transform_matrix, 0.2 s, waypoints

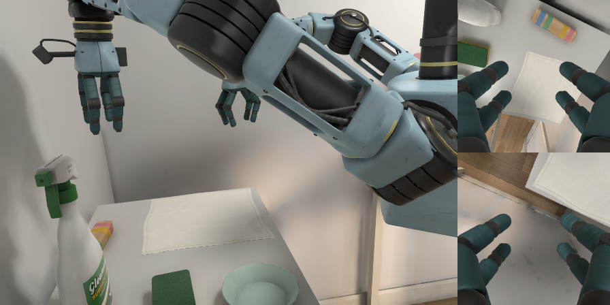R 521 -114 205, 0 -1 -100, 42 91 -1, 49, tips 19 -31 131, 19 35 131, -19 35 131, -19 -35 131. L 548 312 292, 11 1 -99, 87 -48 9, 51, tips 19 34 131, 19 -34 131, -19 -34 131, -19 34 131. Base. Camera 37 694 399, 52 -80 -29, -85 -53 -7
right matrix: -0.907 0.422 0.000 0.521 0.422 0.906 -0.006 -0.114 -0.002 -0.005 -1.000 0.205; gripper: 0.049; thumb: 0.019 -0.031 0.131; index: 0.019 0.035 0.131; middle: -0.019 0.035 0.131; ring: -0.019 -0.035 0.131
left matrix: 0.479 0.871 0.113 0.548 0.876 -0.483 0.008 0.312 0.061 0.095 -0.994 0.292; gripper: 0.051; thumb: 0.019 0.034 0.131; index: 0.019 -0.034 0.131; middle: -0.019 -0.034 0.131; ring: -0.019 0.034 0.131
base: 0.000 0.000 0.000

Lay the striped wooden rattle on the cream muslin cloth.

right matrix: -0.824 0.566 0.002 0.520 0.566 0.824 0.000 -0.109 -0.002 0.001 -1.000 0.160; gripper: 0.029; thumb: 0.019 -0.022 0.131; index: 0.019 0.023 0.131; middle: -0.019 0.023 0.131; ring: -0.019 -0.023 0.131
left matrix: 0.130 0.979 0.154 0.577 0.990 -0.137 0.037 0.306 0.058 0.148 -0.987 0.238; gripper: 0.034; thumb: 0.019 0.030 0.130; index: 0.019 -0.026 0.129; middle: -0.019 -0.026 0.129; ring: -0.019 0.026 0.129
